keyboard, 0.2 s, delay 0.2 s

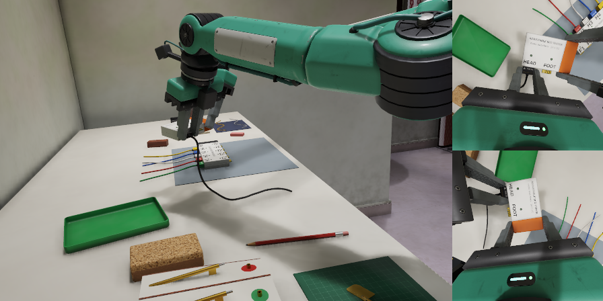R -77 165 828, -38 89 -26, -72 -10 69, 60. L -95 170 745, -28 91 30, 70 -2 72, 23. Camera 1130, -3 28 96, 100 9 0

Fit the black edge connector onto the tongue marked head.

R> x10 L> d6 s5 q1 x23
